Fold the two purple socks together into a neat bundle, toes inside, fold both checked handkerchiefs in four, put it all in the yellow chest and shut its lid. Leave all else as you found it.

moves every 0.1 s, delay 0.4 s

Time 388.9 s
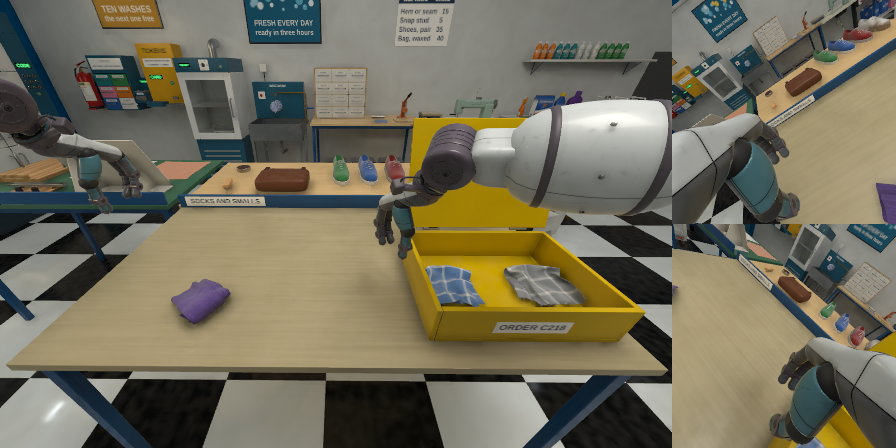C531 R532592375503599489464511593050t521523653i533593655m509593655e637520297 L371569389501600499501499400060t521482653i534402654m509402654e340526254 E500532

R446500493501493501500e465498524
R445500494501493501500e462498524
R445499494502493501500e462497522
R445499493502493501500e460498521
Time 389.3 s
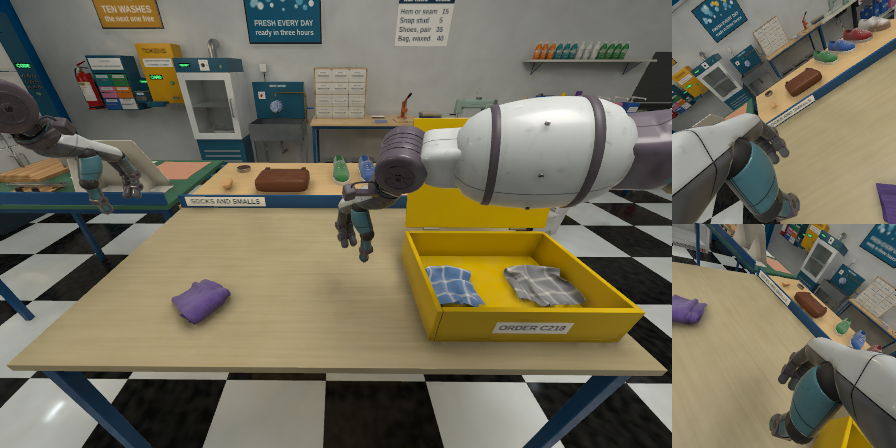C531 R512593373502600491457509590050t521523653i533593655m509593655e628519306 L371569389501600499501499400060t521482653i534402654m509402654e340526254 E500532

R445500493501493501500e459500520
R445499493501494501500e459499518
R446499493502494501500e459500516
R446499493502493501500e457502515
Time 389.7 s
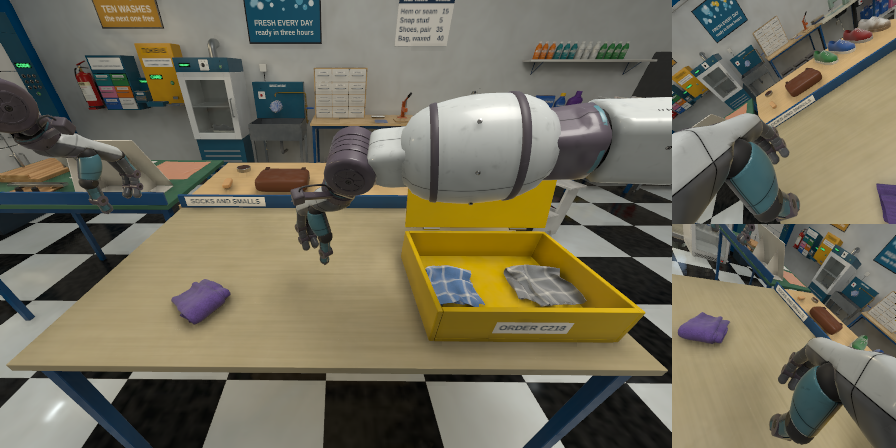C531 R489592370502600493448507585050t521523653i533593655m509593655e612517315 L371569389501600499501499400060t521482653i534402654m509402654e340526254 E500532

R446500493502493501500e457501513
R445499493502493502500e456500511
R445500493501493502500e455503510
R446504494501494501500e455507509
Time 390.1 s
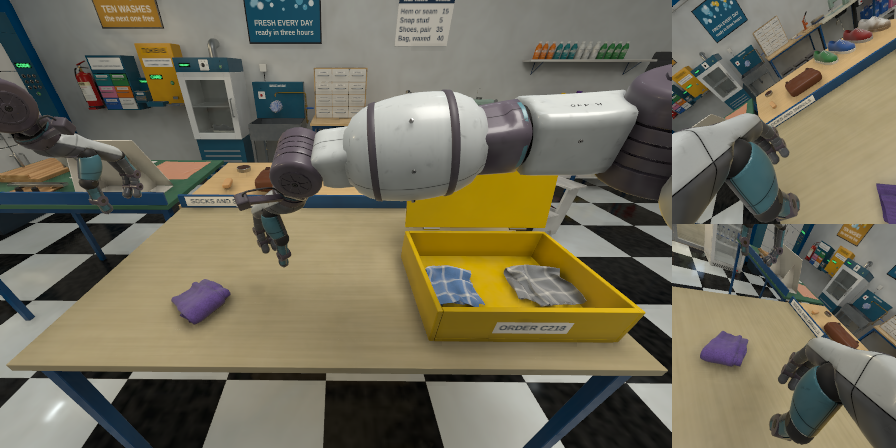C531 R466592367502600495440506580050t521523653i533593655m509593655e594516323 L371569389501600499501499400060t521482653i534402654m509402654e340525254 E500532

R447508494502494501500e454510508
R454518494502493501500e462514506
R463525495502493501500e469518505
R474526497502493501500e479519504
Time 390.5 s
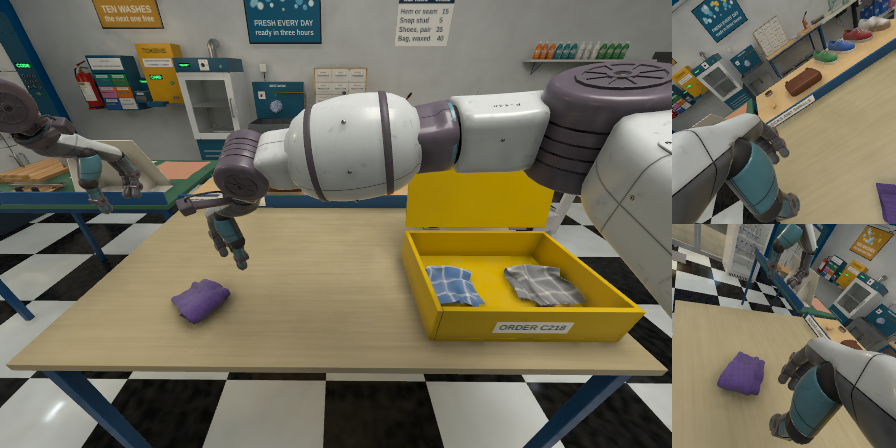C531 R443592364501600496432504573050t521523653i533593655m509593655e575517328 L371569389501600499501499400060t521482653i534402654m509402654e340526254 E500532

R482519499502494502500e487514503
R492512499
hold
R500500500
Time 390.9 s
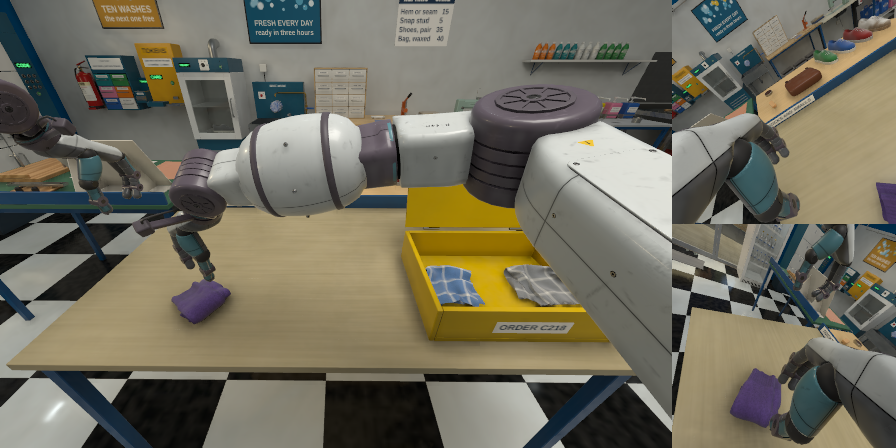C531 R425600362502600498426502567050t521523653i533593655m509593655e558523330 L371569389501600499501499400060t521482653i534402654m509402654e340526254 E500532

hold
R500501500500499500500
hold
R501505500
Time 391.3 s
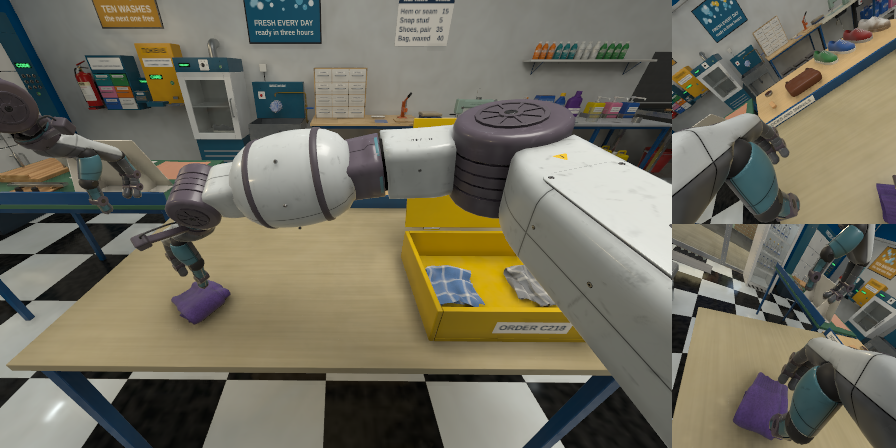C531 R421603362500600500423500564050t521523653i533593655m509593655e554527331 L371569389501600499501499400060t521482653i534402654m509402654e340526254 E500532

R503513499
R504522499
R505527500e501514502
R504530500e499515502
R502530499e498517502
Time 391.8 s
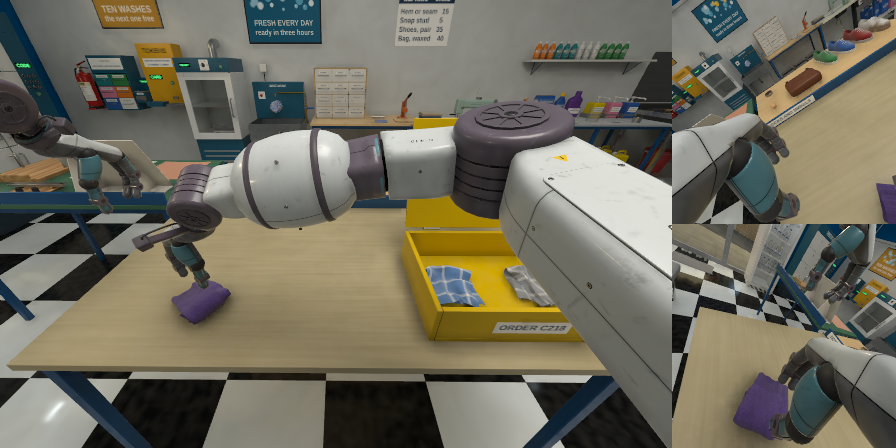C531 R422604362500600500422500563050t521523653i533593655m509593655e554527331 L371569389501600499501499400060t521482653i534402654m509402654e340526254 E500532

R501527499e499514501
R500523500
R500518500
R500514500
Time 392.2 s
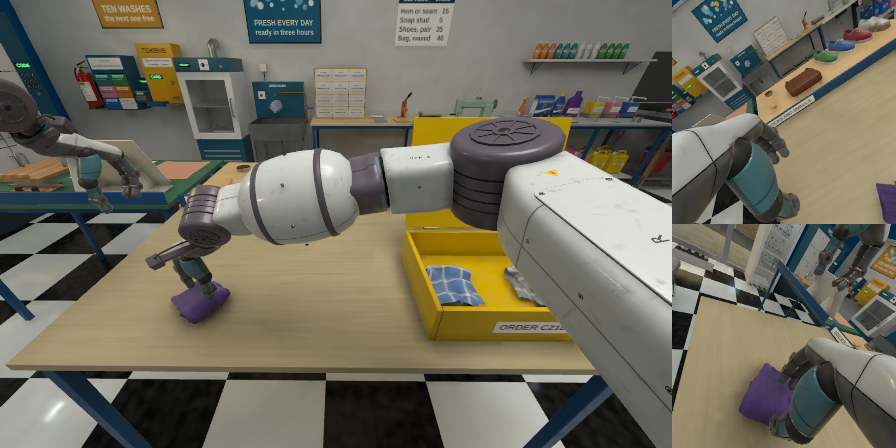C531 R423614361500600500422500563050t521523653i533593655m509593655e555532332 L371569389501600499501499400060t521482653i534402654m509402654e340526254 E500532

R500509500
Rt500503500i501499500m500499500
Rt500506500i501496500m500496500
hold
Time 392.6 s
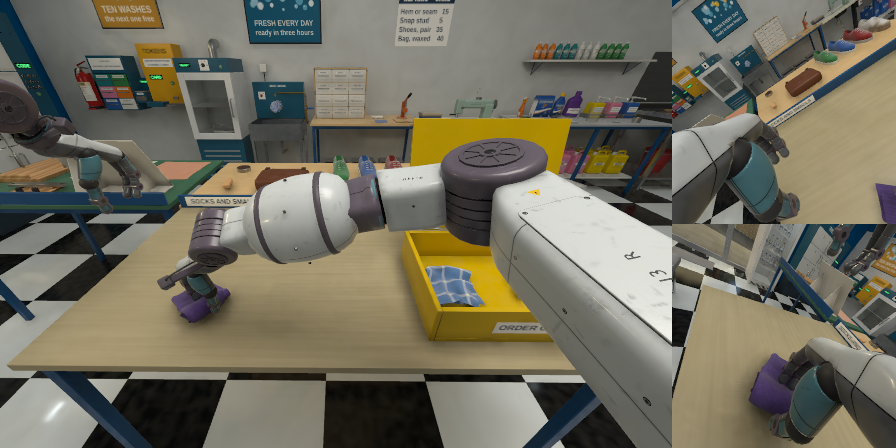C531 R423625361500600500422500563050t521523653i533593655m509593655e554539332 L371569389501600499501499400060t521482653i534402654m509402654e340526254 E500532

Rt500504500i500496500m500496500
Rt500503500i500496500m500496501
Rt500503500i500496500
Rt500503500i500496500m500496500
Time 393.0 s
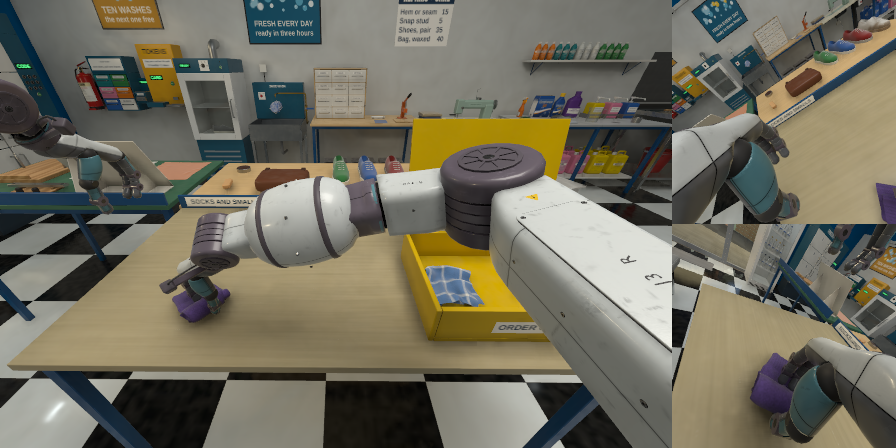C531 R423625362499600501422499563046t521525653i534591654m509592654e554540333 L371569389501600499501499400060t521482653i534402654m509402654e340526255 E500532

Rt500503500i500496500m500496500
Rt500503500i500496500m500496500
Rt500504500i500496500m500496500
Ri500496500m500496500
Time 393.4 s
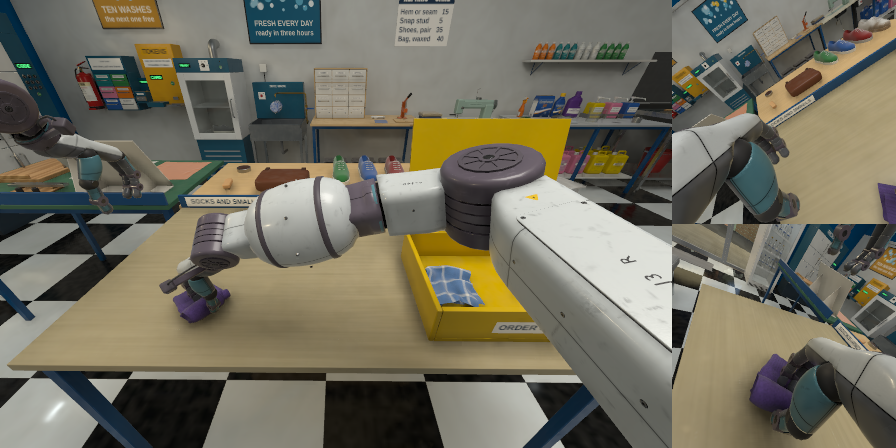C531 R423625362499600501422499563037t522530653i534587654m509587654e554540333 L371569389501600499501499400060t521482653i534402654m509402654e340526254 E500532

Rt499504500i500495500m500496501
Rt499504500m500496501
Rt500504500i500495500m500496500
Rt500504500i500495500m500501500
Rt500505500i500494500m500501500
Rt500505500i500499500
Rt500505499
Rt500506499
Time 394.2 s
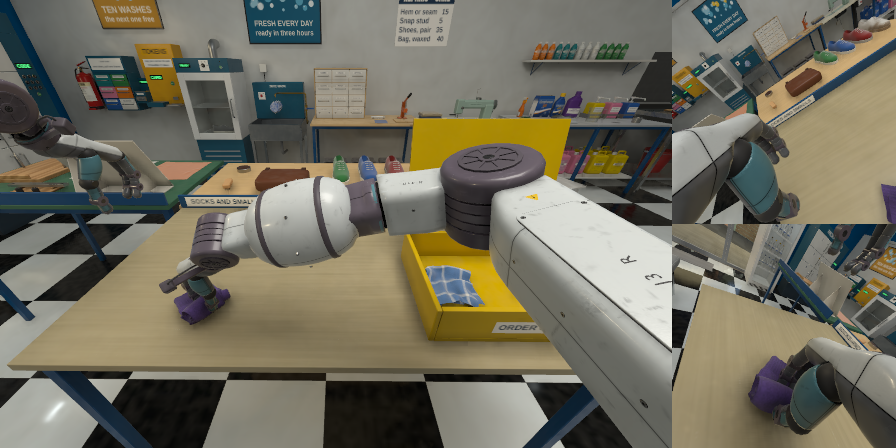C531 R423625362499600501422499563024t522537653i534580655m509581654e554540333 L371569389501600499501499400060t521482653i534402654m509402654e340526254 E500532

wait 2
Rt499504500
hold
Rt500505500
Rt500504499i500496499m500498500
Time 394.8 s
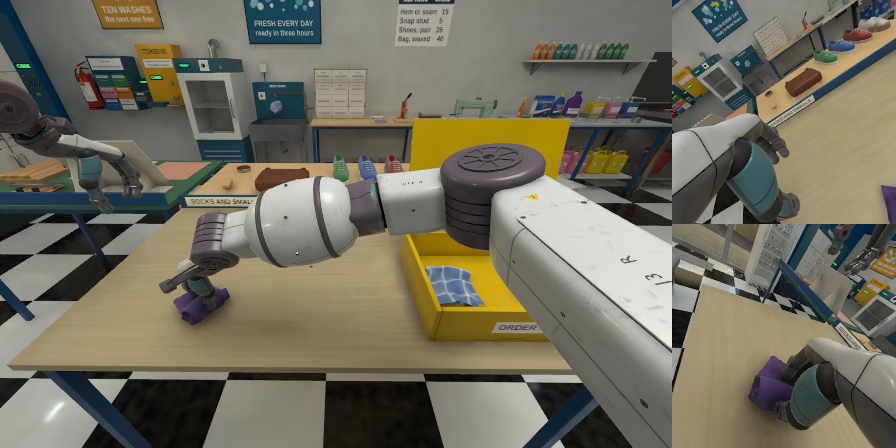C531 R423625362499600500422499563018t522543653i534580655m509582654e554540333 L371569389501600499501499400060t521482653i534402654m509402654e340526255 E500532

Rt501513496i499491498m499494499
Rt502521492i498487496m499490497
Rt502523491i498486496m499489496
hold
Rt502520492
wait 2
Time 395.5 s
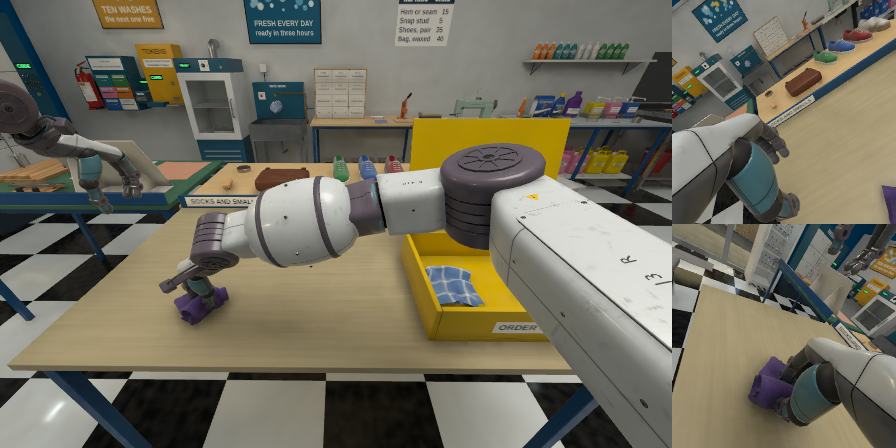C531 R423625362499600500422499563012t522548653i534578655m509581654e554540333 L371569389501600499501499400060t521482653i534402654m509402654e340526254 E500532

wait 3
R502499500
R501491500
R499480502e499485499
R496469504500501499500e497478498
R490460507500503500500e490477498
R487457510499506500500e487476497
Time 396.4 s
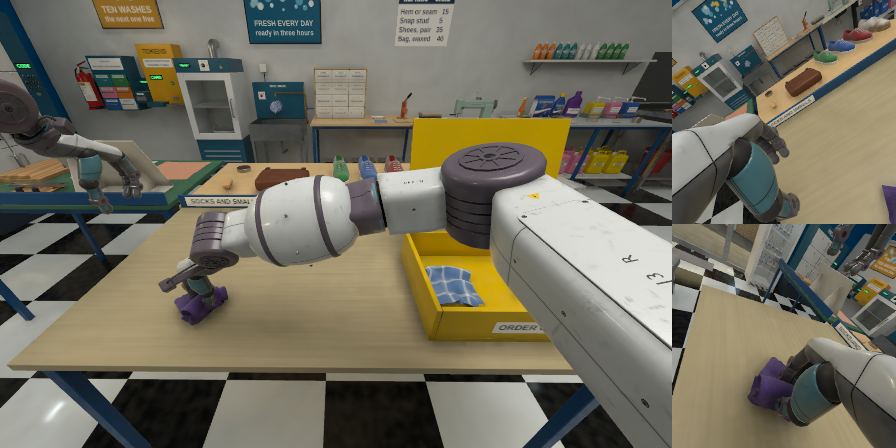C531 R423624362499600500422499563010t522549652i534577655m509580653e554539333 L371569389501600499501499400060t521482653i534402654m509402654e340526254 E500532

R492457511499507499500e490477497
R500453512500508499500e498473496 Le500498499
R517460506500508500500e513475496
R532466501501508500500e528474495
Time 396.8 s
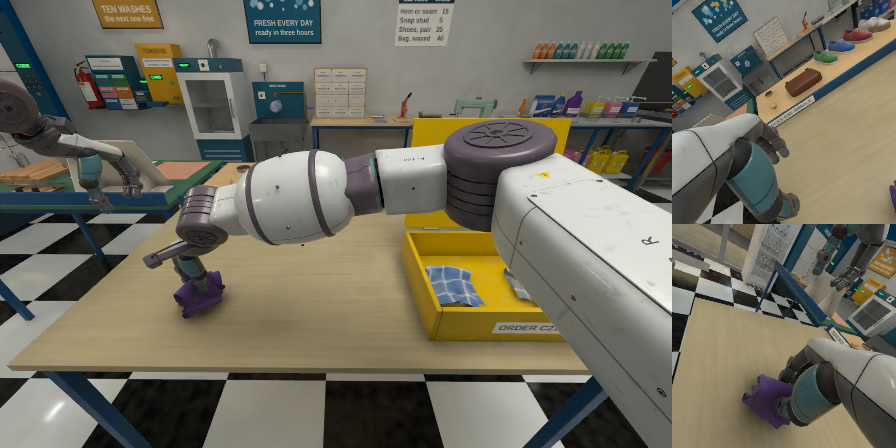C531 R420611364500600500424500565010t521548652i534577654m509579653e553532332 L371569389501600499501499400060t521482653i534402654m509402654e340525254 E500532

R542471498500507500500e538476494
R543474496500507500500
R543475495500508500500
R543476495499508499500e539481490
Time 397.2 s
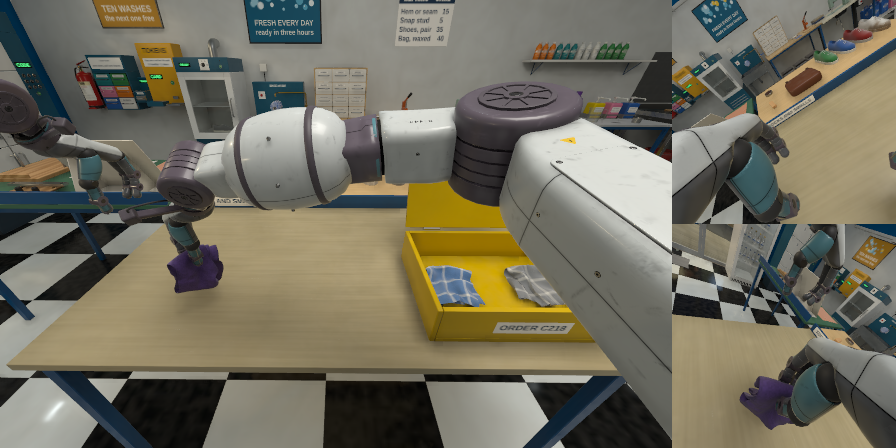C531 R424594367500600499432500573009t521548652i534577654m509579653e553522330 L371569389501600499501499400060t521482653i534402654m509402654e341526254 E500532

R543475495499507499500e538480488
R543476495499507499500e536481487
R539478495500508499500
R534481497500508499500
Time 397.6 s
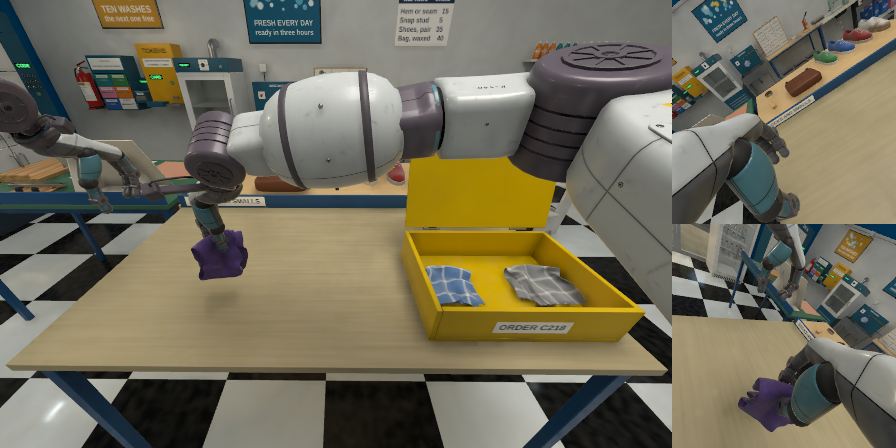C531 R441582365499600500441499580009t520548652i534577654m509579653e569513327 L371569389501600499501499400060t521482653i534402654m509402654e340526254 E500532

R526485497499507499500
R520489498499507499500
R511494499
hold
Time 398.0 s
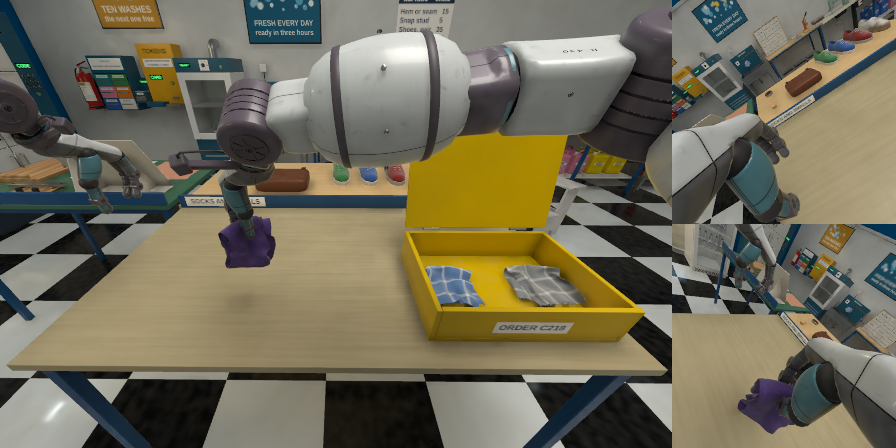C531 R458573364499600501450499586009t520548652i534577654m509579653e584506323 L371569389501600499501499400060t521482653i534402654m509402654e340526254 E500532

hold
hold
hold
hold
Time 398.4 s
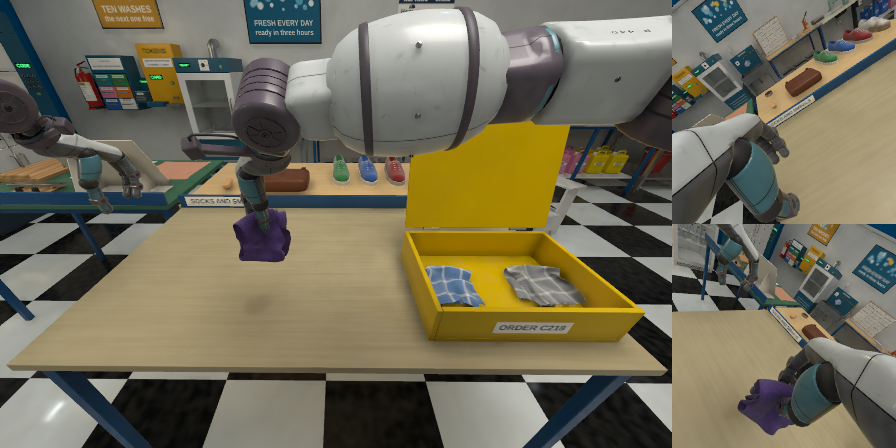C531 R465569363500600500456500590009t520548652i534576654m509579653e591503320 L371569389501600499501499400060t521482653i534402654m509402654e340526254 E500532

hold
hold
hold
hold
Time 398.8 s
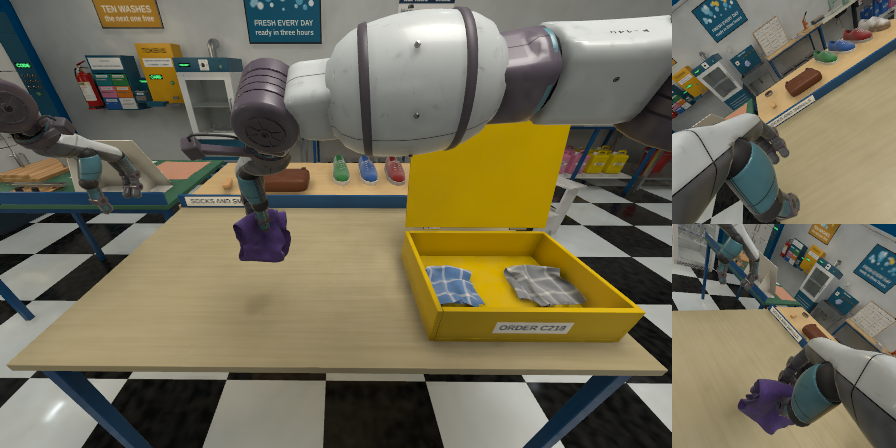C531 R465569363500600500456500590009t520548652i534576654m509579653e590503320 L371569389501600499501499400060t521482653i534402654m509402654e340526254 E500532

hold
R500500500500501501500
hold
R500500500500500500500
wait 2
R512500500500502500500e509498496
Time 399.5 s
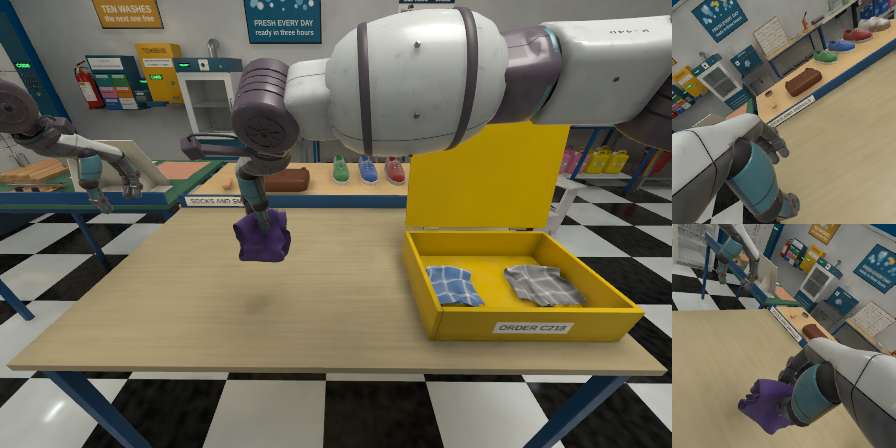C531 R465569363500600500457500590009t520548652i534576654m509579653e591503320 L371569389501600499501499400060t521482653i534402654m509402654e340526254 E500532

R525500500500504500500e519497492
R539499501500505500500e532498487
R548498501500505500500e539501484
R553498501499505500500e545502480
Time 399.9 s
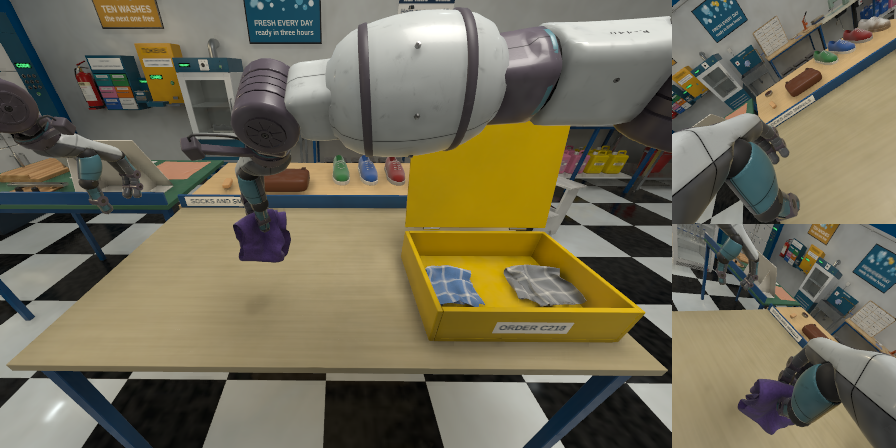C531 R465569363500600500456500590009t520548652i534576654m509579653e590503320 L371569389501600499501499400060t521482653i534402654m509402654e340526254 E500532

R554499501499505500500e545504478
R555500501500505500500e545506476
R555500501500505499500e543507475
R555498500499505499500e542507473
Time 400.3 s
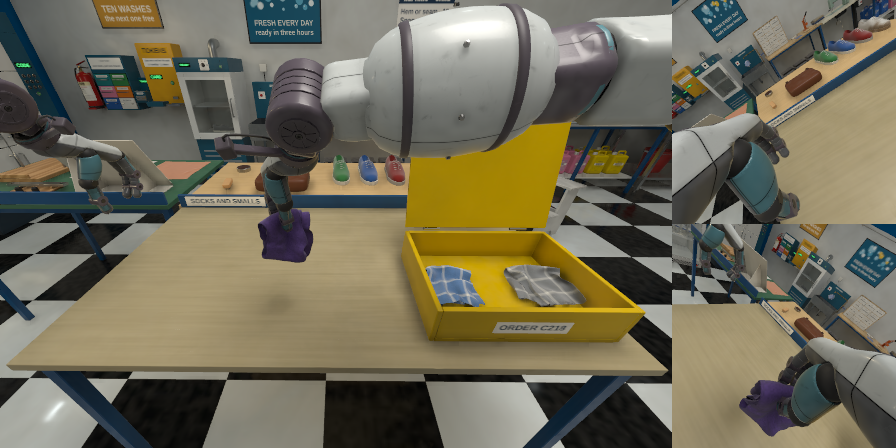C531 R479569363500600500462500593009t519548652i534576654m509579653e602503315 L371569389501600499501499400060t521482653i534402654m509402654e340526254 E500532

R555499500499505500500e541509471
R555499501500504500500e540510469
R555499501500504499500e538510468
R555499501499505499500e535510468
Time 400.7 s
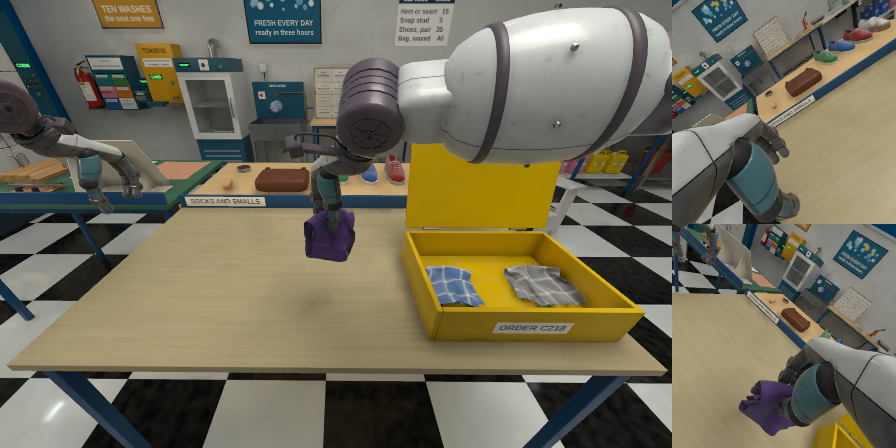C531 R505568364500600500470500595009t519549652i534576654m509579653e626506302 L371569389501600499501499400060t521482653i534402654m509402654e340526254 E500532

R555499501499505499500e534512467
R555499501499505499500e532512466
R555499500500505500500e529512465
R555499500500505500500e527513465
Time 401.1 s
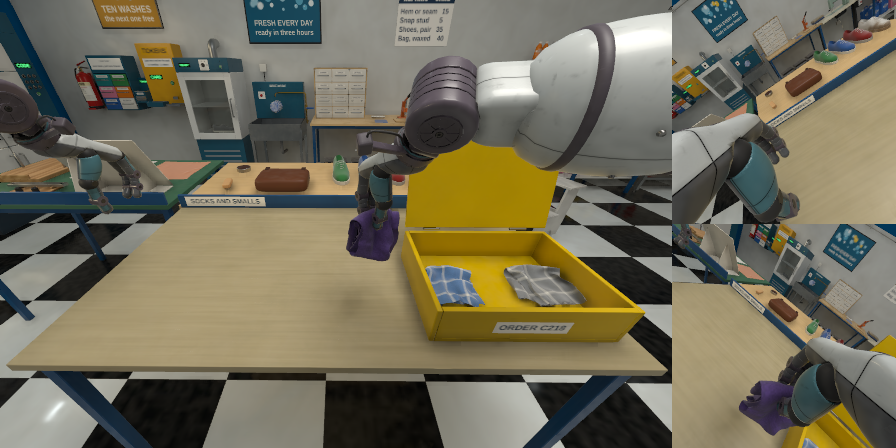C531 R525568364499600500475499597009t519549652i534576654m509580653e638509292 L371569389501600499501499400060t521482653i534402654m509402654e340526254 E500532

R555499500500505499500e525514466
R556500500499505499500e523515466
R555500500499505500500e521515466
R555500499500505500500e520516465
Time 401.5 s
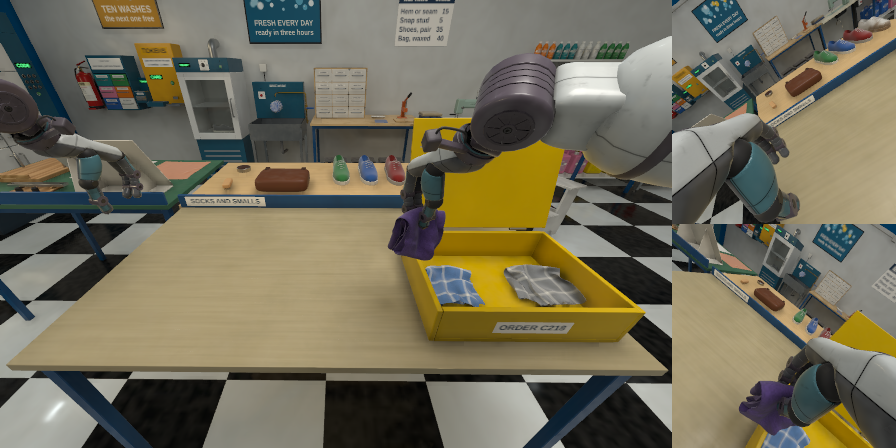C531 R548568364499600500482500598009t519549652i534576654m509580653e652515278 L371569389501600499501499400060t521482653i534402654m509402654e340526254 E500532

R555499498500505499500e517517468
R555499497500505499500e515515468
R554502497500505499500e513516470
R551509495500504500500e512516469
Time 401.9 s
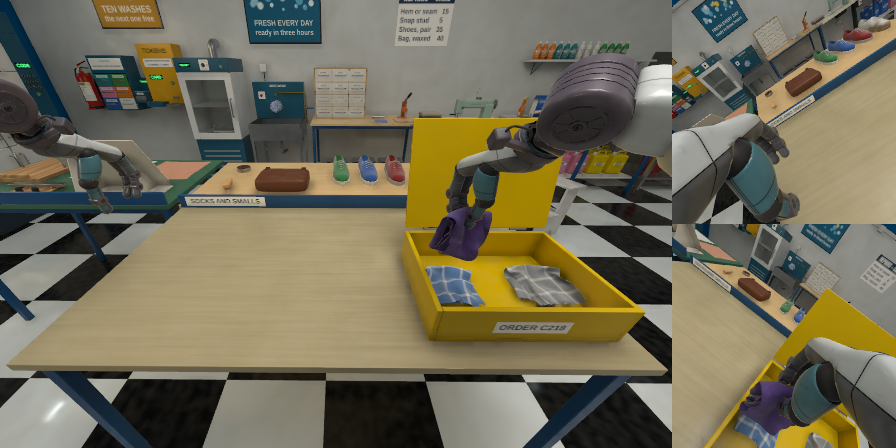C531 R571568364499600499489501599009t519549652i534576654m509580654e662521263 L371569389501600499501499400060t521482653i534402654m509402654e340526254 E500532

R546521493499504500500
R531534490
R516545488500501499500
R505546487
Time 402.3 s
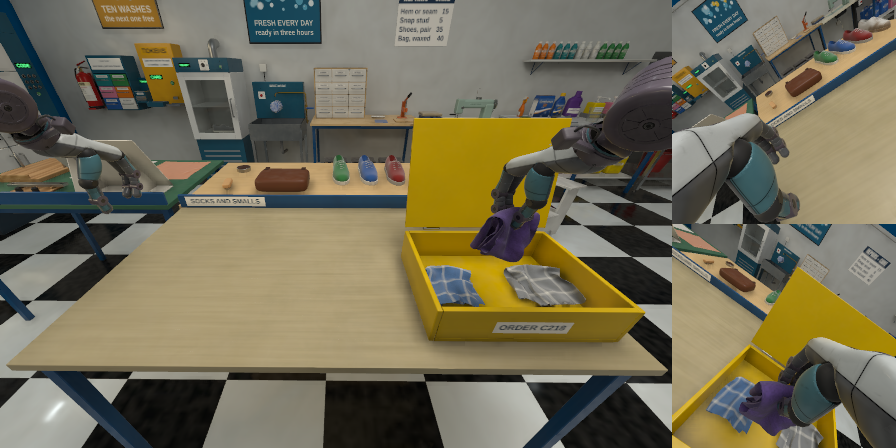C531 R594568364500600500495500600009t518549652i534576654m509580654e669528250 L371569389501600499501499400060t521482653i534402654m509402654e340526254 E500532

R501540491
R499533503499500500500
R499529516498500500500
R499527525497500500500e493493526
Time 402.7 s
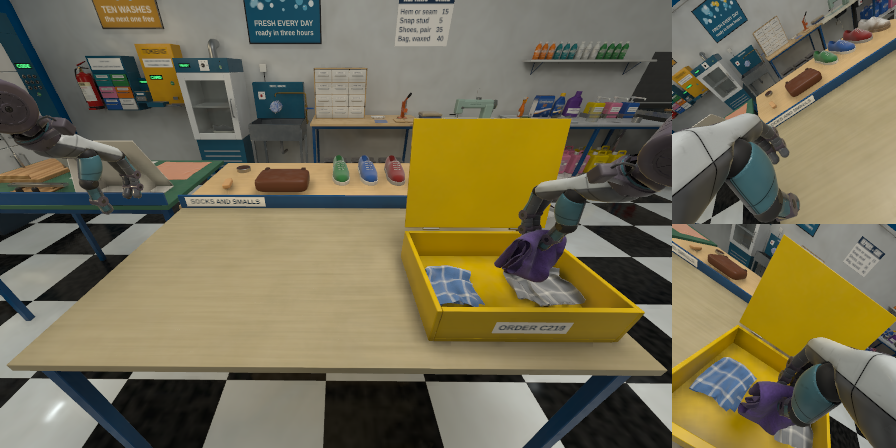C531 R608581360499600499499501600009t518549652i534576654m509580654e673536239 L371569389501600499501499400060t521482653i534402654m509402654e340526254 E500532

R500528527497500500500e492491528
R500526528497500500500
R500526527497500500500
R499525528497500500500
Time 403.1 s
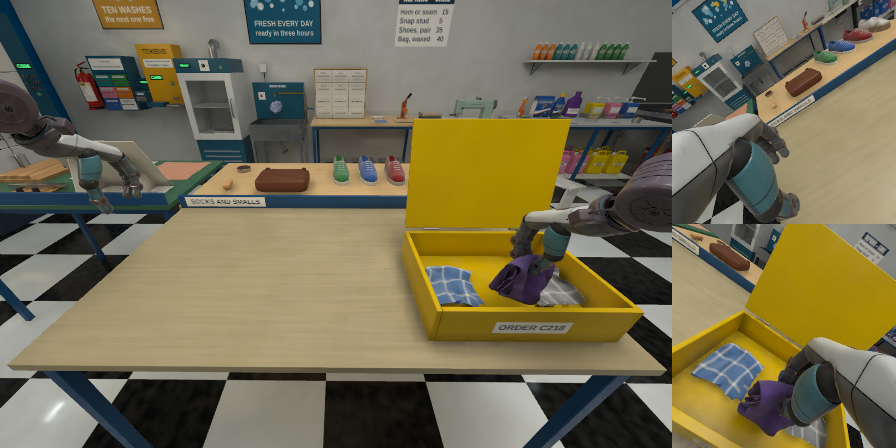C531 R608595360500600498499502600009t518549652i534576654m509580654e673539240 L371569389501600499501499400060t521482653i534402654m509402654e340526255 E500532

R500524529497501500500
R500522529497501500500
R500519526498500500500
R499514521498500500500
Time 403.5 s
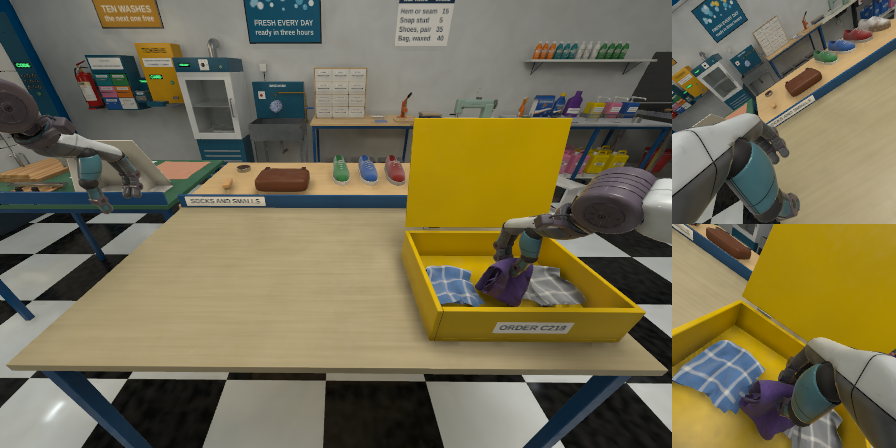C531 R608607371500600493499507600009t518549652i534576654m509580654e669536252 L371569389501600499501499400060t521482653i534402654m509402654e340526254 E500532

R500510515498500500500e490497518
R500505508t504508497i499498499m500498499
Rt503485501i500513501m500511501
Rt503470501i500519500m500519501
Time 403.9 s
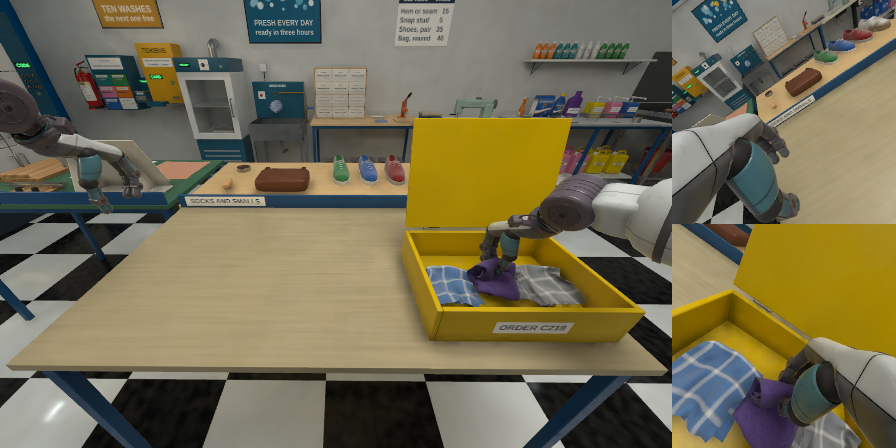C531 R608616383500599488499512599009t518548652i534576654m509580653e664536265 L371569389501600499501499400060t521482653i534402654m509402654e340525254 E500532

Rt502468501i500521500m500519501
Rt500480500m500511500
Rt500493500i500506500m500503500
Ri500501500
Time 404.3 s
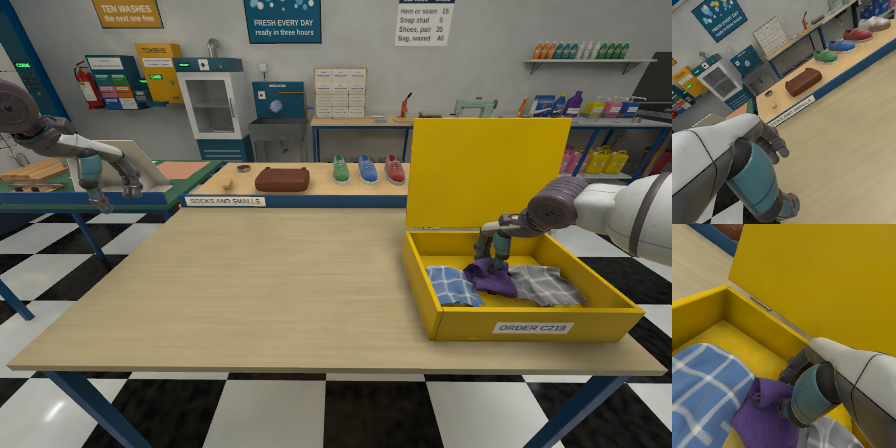C531 R608619387499599486499514599016t520545652i533580655m509583654e661535270 L371569389501600499501499400060t521482653i534402654m509402654e340526254 E500532

hold
hold
hold
hold
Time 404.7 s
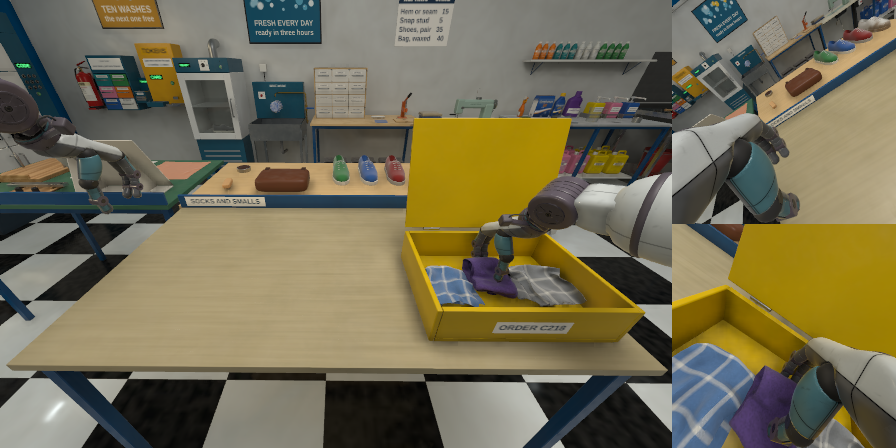C531 R608619387500599486499514599065t521515653i534600655m509601655e661535270 L371569389501600499501499400060t521482653i534402654m509402654e340526254 E500532

R500488501
R500475500
R500460497
R501453493e503487491
R503447493e504485488
R507446495501500499500t500502500i500498500m500498500e503487490
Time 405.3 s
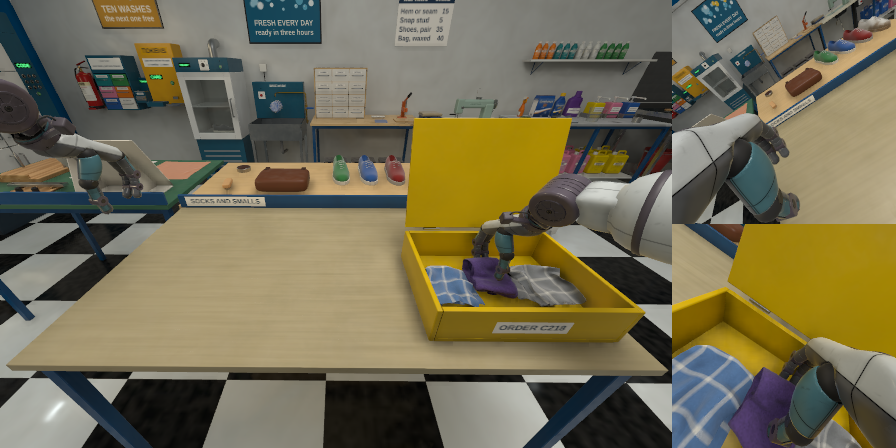C531 R608616387499599486499514599065t522515653i534600655m509600655e661535269 L371569389501600499501499400060t521482653i534402654m509402654e340526254 E500532

R512447503504500499500t500505500i500495500m500495500e503489490
R517449512506500500500i500495500m500495500e502489492
R519450517508500500500t500505500i500495500m500495500
R520451519509500500500t500500499i500499500m500499500
